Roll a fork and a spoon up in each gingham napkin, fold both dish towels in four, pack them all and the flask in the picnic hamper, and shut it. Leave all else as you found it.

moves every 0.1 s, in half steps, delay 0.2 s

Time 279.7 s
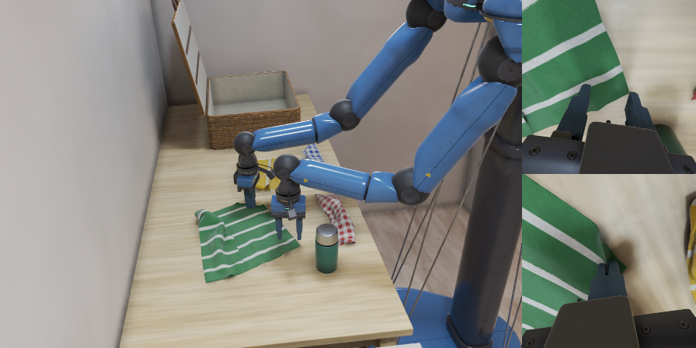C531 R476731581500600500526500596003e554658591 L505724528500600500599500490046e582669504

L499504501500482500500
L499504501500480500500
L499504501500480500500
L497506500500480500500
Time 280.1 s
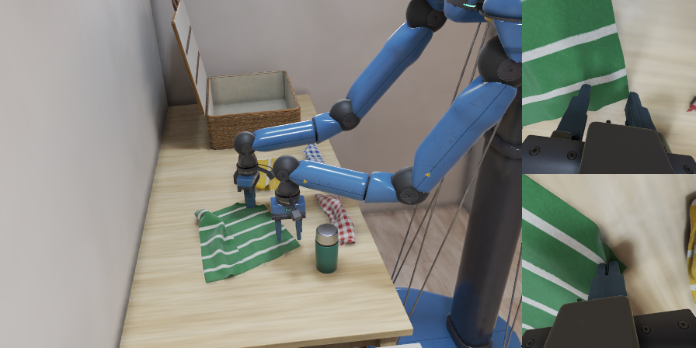C531 R476731581500600500526500596003e554658591 L505725528500600500600500507046e581668504

L497510500500484500500
L499516501500488500500
L499522501500490500500
L500524500500492500500
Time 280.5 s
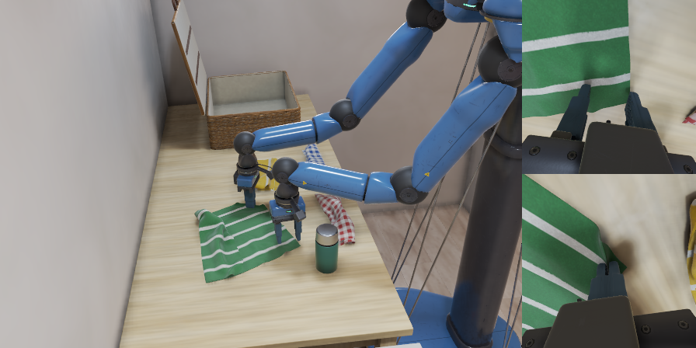C531 R476731581500600500526500596003e554658591 L504727528500600500598500518046e581668504

L500516500
L500506500
hold
hold
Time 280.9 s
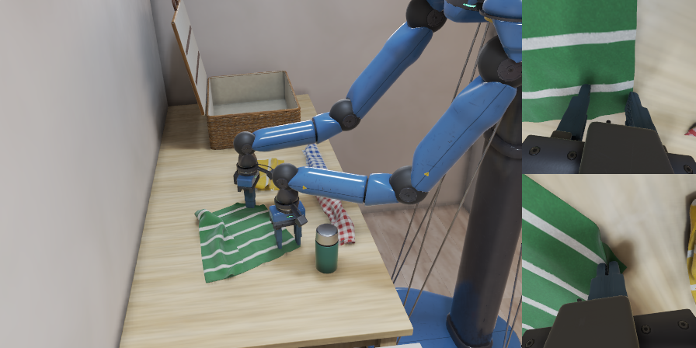C531 R476731581500600500526500596003e554658591 L504731529500600500597500523046e581668504

hold
L500502500
L500506500
L500508500
L500508500
hold
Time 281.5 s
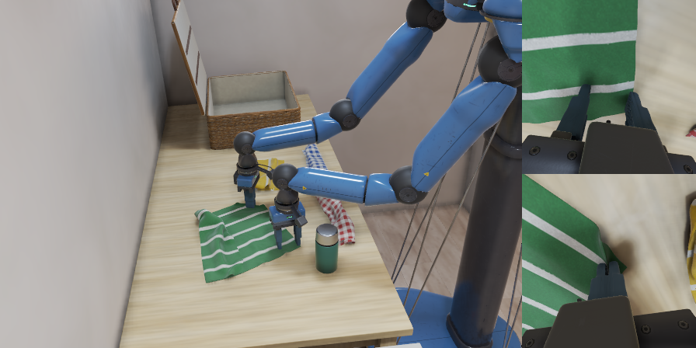C531 R476731581500600500526500596003e554658591 L504731529500600500597500522046e580668504

hold
L500508500500500500497
hold
hold
L501506499500500500497
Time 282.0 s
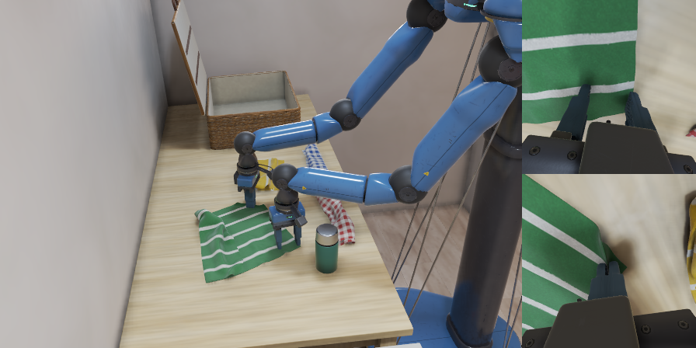C531 R476731581500600500526500596003e554658591 L504731529500600500597500522046e580668504

hold
L500508500500500500497
hold
L501506499500500500497
